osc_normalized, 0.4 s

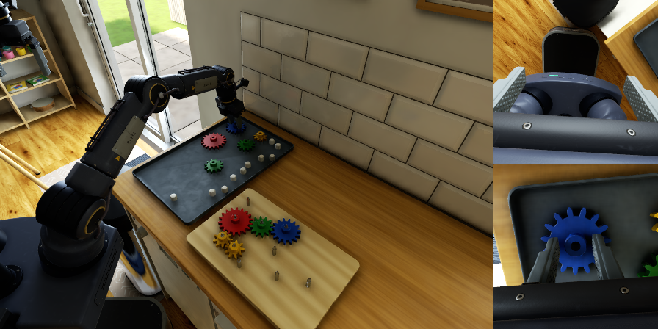R 617 -560 944, 17 -17 -97, -71 -71 0, 36. L 378 -16 1286, 0 0 -100, 0 -100 0, 110. Base. Camera -381 -611 1627, 74 1 -67, -1 -100 -2

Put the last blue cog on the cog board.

[0.000, 0.000, -0.012, -0.012, -0.001, 0.000, 0.99, 0.000, 0.000, 0.000, 0.000, 0.000, 0.000, -1.00, 0.000, 0.000, 0.000]
